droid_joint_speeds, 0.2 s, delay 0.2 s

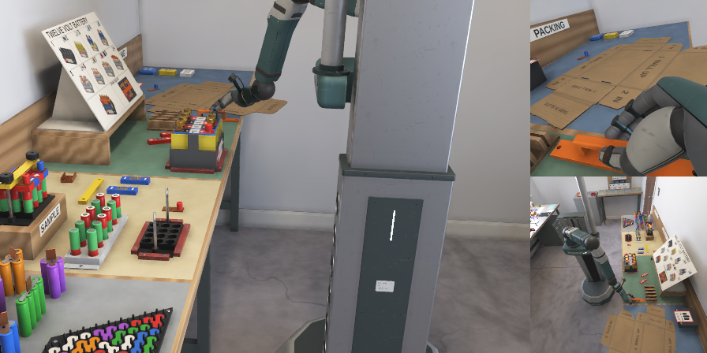R joints -47 73 89 -43 65, 503 523 855, 0 79 -61, 100 0 0, 8, tips 15 34 124, 21 57 125, 4 57 125. Torso joints 749. Base. Camera -1511 282 1431, 93 2 -37, 4 -100 4

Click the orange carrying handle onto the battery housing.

[0.00, -0.18, -0.11, 0.76, -0.60, 1.00, 0.000, 0.000, 0.000, 0.000, 0.000, 0.000, 0.000, 0.000, 0.000, 0.000, 0.000, 0.000, 0.00]
